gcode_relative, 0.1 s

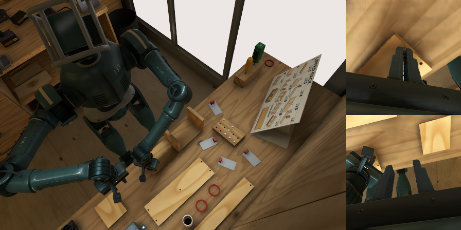R 433 -222 259, 0 0 -100, -1 -100 0, 34. L 397 -82 44, 1 0 -100, -86 -52 -1, 4. Base. Camera 766 -147 1147, -40 28 -87, 68 73 -8

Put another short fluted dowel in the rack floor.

T2 G91 G1 X0.1 Y0.1 Z-1.4 A0.0 B0.0 C0.0 S0.2
